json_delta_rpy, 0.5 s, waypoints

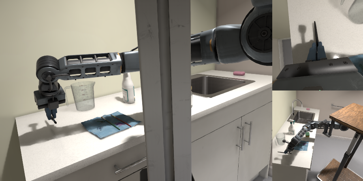R 628 646 866, 41 31 -86, 62 -79 1, 8. Camera -78 274 1130, 97 4 -26, 2 -100 -8

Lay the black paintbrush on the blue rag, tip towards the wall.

{"arm": {"position": {"x": -1.2, "y": -18.1, "z": 10.7}, "rotation": {"roll": -0.1, "pitch": 0.1, "yaw": 3.6}, "grip": 0.00}}
